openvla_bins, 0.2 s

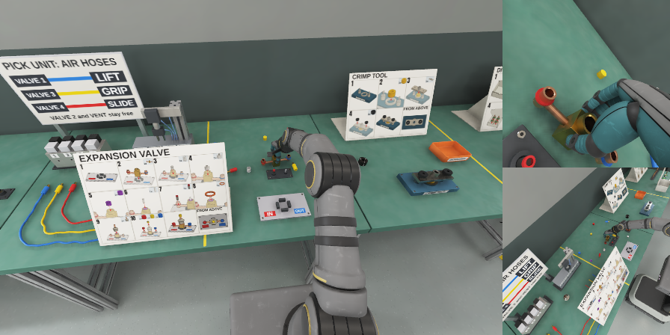R 103 -39 926, 0 69 73, -23 -71 67, 25, tips 13 20 104, 17 56 105, 3 57 105. Base. Camera 679, 0 -69 -72

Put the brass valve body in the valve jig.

129 125 106 128 129 129 30 128 128 128 128 128 128 128 128 128 128 128 128
